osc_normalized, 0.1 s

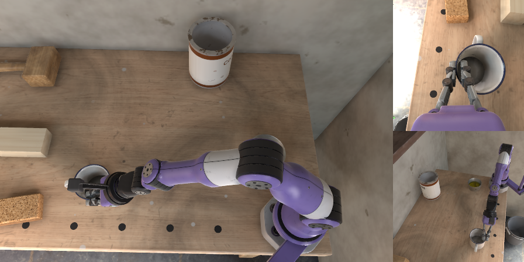R 369 316 71, 48 49 -73, 78 -61 11, 6. Camera 80 266 799, 30 -31 -90, -69 -72 2

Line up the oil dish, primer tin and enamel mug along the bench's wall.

[0.002, 0.001, 0.026, 0.000, 0.000, 0.000, 0.99]
